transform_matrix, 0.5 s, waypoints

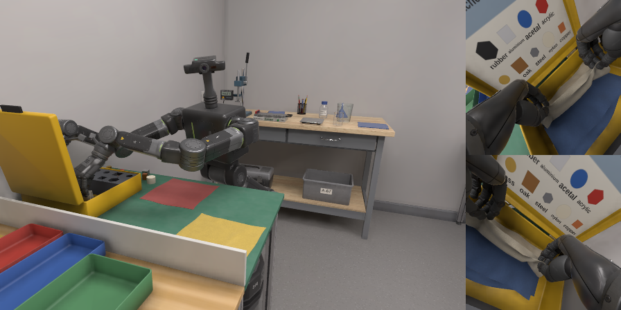R 705 -228 862, -4 -1 -100, 93 35 -4, 0, tips 16 45 122, 20 59 125, 4 58 125, -12 53 121, -28 55 109. L 665 -68 863, 0 -14 -99, -100 -5 0, 0, tips 16 -45 122, 21 -58 125, 4 -57 123, -12 -54 122, -27 -56 109. Base. Camera 1084 974 1307, -74 -61 -29, -64 77 2
right matrix: -0.355 0.934 -0.043 0.705 0.935 0.355 -0.010 -0.228 0.006 -0.044 -0.999 0.862; gripper: 0.000; thumb: 0.016 0.045 0.122; index: 0.020 0.059 0.125; middle: 0.004 0.058 0.125; ring: -0.012 0.053 0.121; little: -0.028 0.055 0.109
left matrix: 0.047 -0.999 0.004 0.665 -0.989 -0.047 -0.139 -0.068 0.139 0.002 -0.990 0.863; gripper: 0.000; thumb: 0.016 -0.045 0.122; index: 0.021 -0.058 0.125; middle: 0.004 -0.057 0.123; ring: -0.012 -0.054 0.122; little: -0.027 -0.056 0.109
base: 0.000 0.000 0.000

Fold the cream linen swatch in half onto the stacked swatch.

right matrix: -0.354 0.932 -0.076 0.693 0.935 0.354 -0.020 -0.232 0.008 -0.078 -0.997 0.848; thumb: 0.017 0.057 0.117; index: 0.020 0.049 0.122; middle: 0.004 0.053 0.123; ring: -0.012 0.053 0.122
left matrix: 0.041 -0.999 -0.021 0.652 -0.990 -0.038 -0.138 -0.073 0.137 0.027 -0.990 0.850; thumb: 0.017 -0.057 0.117; index: 0.020 -0.047 0.121; middle: 0.004 -0.057 0.124; little: -0.027 -0.057 0.109
